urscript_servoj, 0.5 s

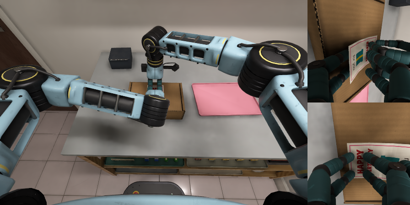R joints 93 6 -101 64 -84 81 58, 538 0 890, 2 0 -100, -100 2 -2, 14, tips 19 -15 131, 19 15 131, -19 15 131, -19 -15 131. L joints 82 20 -99 119 -147 93 102, 460 0 903, 71 -1 -71, 71 0 71, 24, tips 19 20 131, 19 -20 131, -19 -21 131, -19 20 131. Torso joints 657. Base. Head 1 55. Camera 124 1 1347, 58 1 -82, 1 -100 0
servoj([1.6218, 0.1087, -1.7696, 1.1239, -1.4620, 1.4066, 1.0189]) # right
rq_move(224) # right
set_thumb([0.019, -0.015, 0.131]) # right
set_index([0.019, 0.015, 0.131]) # right
set_middle([-0.019, 0.015, 0.131]) # right
set_ring([-0.019, -0.015, 0.131]) # right
servoj([1.4225, 0.3424, -1.7343, 2.0831, -2.5679, 1.6198, 1.7859]) # left
rq_move(199) # left
set_thumb([0.019, 0.020, 0.131]) # left
set_index([0.019, -0.020, 0.131]) # left
set_middle([-0.019, -0.021, 0.131]) # left
set_ring([-0.019, 0.020, 0.131]) # left
set_torso([0.657])
set_base([0.000, 0.000, 0.0000])
set_head([0.0099, 0.9538])

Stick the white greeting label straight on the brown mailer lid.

servoj([1.6145, 0.1188, -1.7874, 1.1541, -1.4902, 1.3715, 1.0440]) # right
rq_move(215) # right
set_thumb([0.019, -0.018, 0.132]) # right
set_index([0.019, 0.016, 0.131]) # right
set_middle([-0.019, 0.016, 0.131]) # right
set_ring([-0.019, -0.019, 0.132]) # right
servoj([1.4735, 0.3400, -1.7723, 2.2261, -2.5275, 1.7077, 1.8993]) # left
set_index([0.019, -0.021, 0.131]) # left
set_middle([-0.019, -0.020, 0.131]) # left
set_ring([-0.019, 0.021, 0.132]) # left
set_base([0.000, 0.000, 0.0003])
